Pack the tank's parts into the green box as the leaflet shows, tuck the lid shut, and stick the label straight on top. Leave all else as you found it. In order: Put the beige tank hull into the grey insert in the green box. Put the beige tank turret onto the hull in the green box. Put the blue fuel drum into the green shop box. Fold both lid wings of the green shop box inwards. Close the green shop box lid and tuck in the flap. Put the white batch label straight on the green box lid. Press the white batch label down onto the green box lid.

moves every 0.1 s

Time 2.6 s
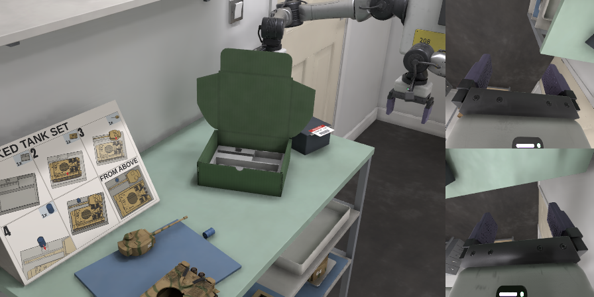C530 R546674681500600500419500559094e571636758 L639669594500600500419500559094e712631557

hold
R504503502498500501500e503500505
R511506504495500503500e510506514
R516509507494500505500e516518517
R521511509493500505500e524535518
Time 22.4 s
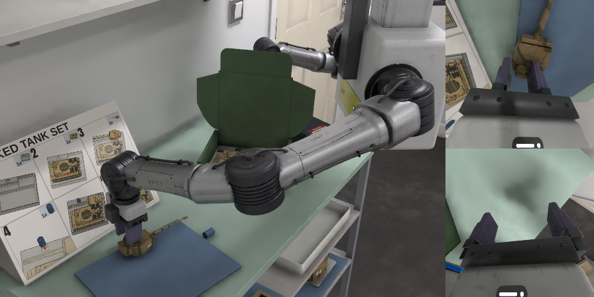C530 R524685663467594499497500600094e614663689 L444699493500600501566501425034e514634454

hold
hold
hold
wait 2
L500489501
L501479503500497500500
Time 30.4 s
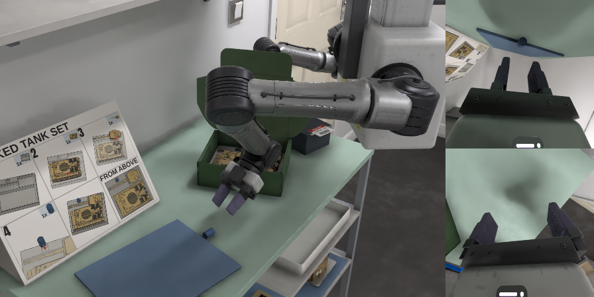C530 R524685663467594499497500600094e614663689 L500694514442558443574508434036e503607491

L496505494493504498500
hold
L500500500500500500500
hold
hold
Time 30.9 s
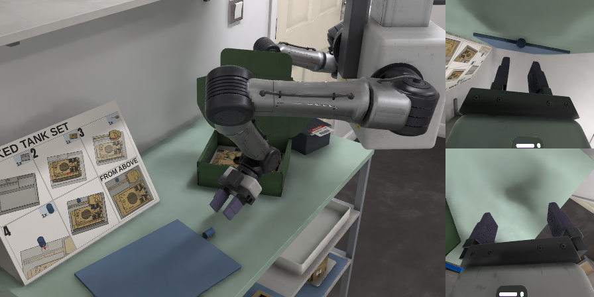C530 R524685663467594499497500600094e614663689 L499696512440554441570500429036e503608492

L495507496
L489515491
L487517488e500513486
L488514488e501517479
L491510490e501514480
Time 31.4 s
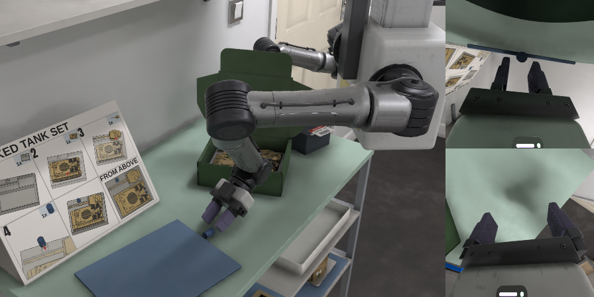C530 R524685663467594499497500600094e614663689 L494702508440554441570500429036e503613487

L492507492e502510485
L496505496e501506493
Le500501498
hold
L500499500500500500493
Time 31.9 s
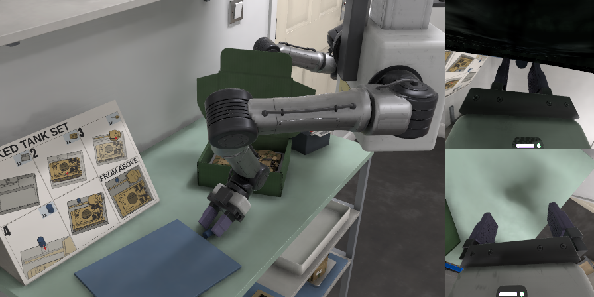C530 R525685663467594499497500600094e614664689 L492704506440554441570500429036e503616483

L499499500
hold
hold
L500500500500500500493
L500500500
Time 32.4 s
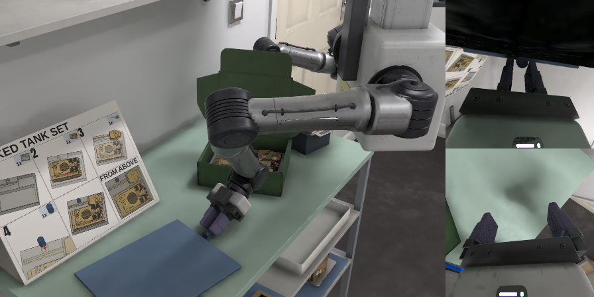C530 R524685663467594499497500600094e614664689 L491704506440554441570500429024e503616483

L500500500500500500493
hold
L500500500500500500493
hold
hold
hold
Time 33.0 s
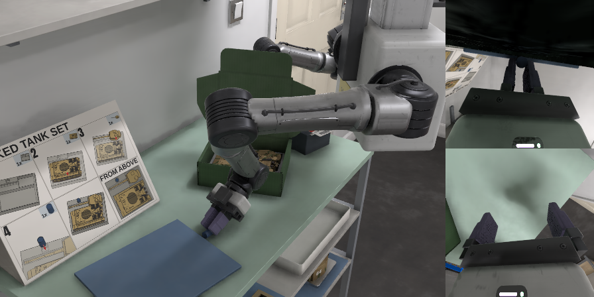C530 R524685663467594499497500600094e614664689 L491704506440554441570500429017e503616483

L501492502504499498500e502497486
L502485504509498496500e505494470
L502486505515496492500e508496460
L502491506519494489500e512501455
L503495508522493488500e514503456
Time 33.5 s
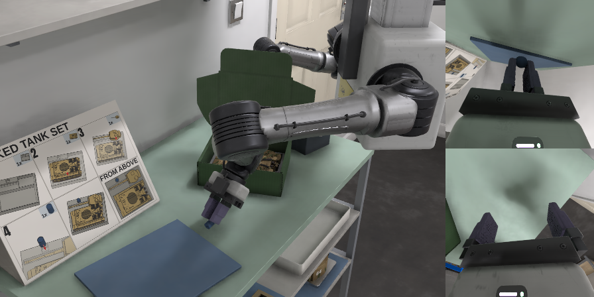C530 R524685663467594499497500600094e614663689 L492699508453575453576506435017e506615468

L503497509523493488500
L504499510523494488500
L504501511523494488500
L504502511523493487500
L505503511523493487500
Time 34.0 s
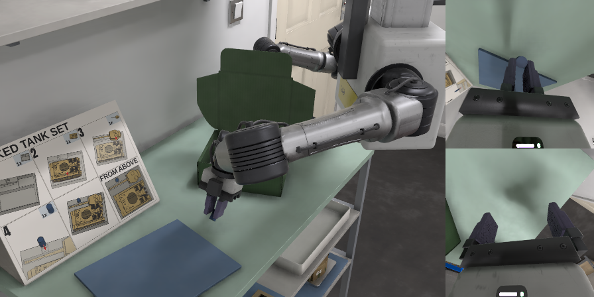C530 R524685663467594499497500600094e614663689 L495698514479597485586511450017e514617450

L505503512523493488500
L505504512523493488500
L505505512523494488500
L505505511522494487500
L505506511522493487500
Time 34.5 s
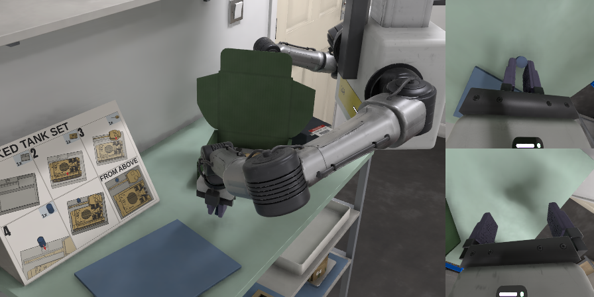C530 R524685663467594499497500600094e614663689 L497701520502597525593508465017e522624438

L504506511523493488500e514518487
L504507509521494490500
L503508507517495491500
L502509504510497494500
L501509502504499498511
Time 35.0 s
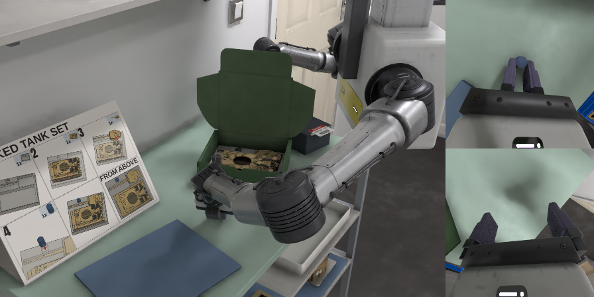C530 R525685663467594499497500600094e614663689 L499704524513584552597501475017e528634433

L501506501
hold
L500500500
hold
hold
L500500500499500500500
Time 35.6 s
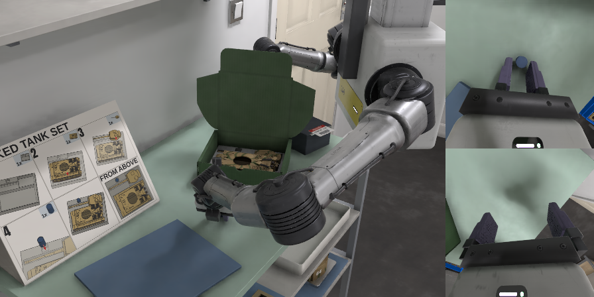C530 R524685663467594499497500600094e614663689 L499706524513584553597501475028e528635433

L500499501493500501500
L500497501487500502500
L499495501486499503500
L499496501487499503500
L499498500492500502500
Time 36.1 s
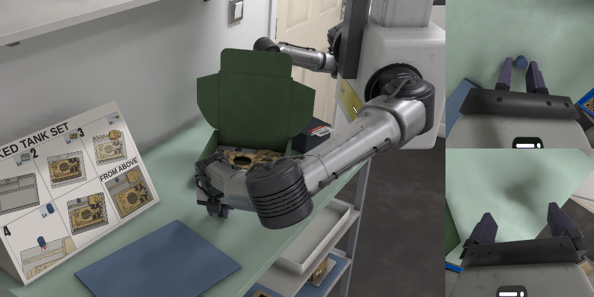C530 R524685663467594499497500600094e614663689 L499704525509593535597500476028e523629438

hold
hold
hold
L501500500
L502500501500500500493
hold
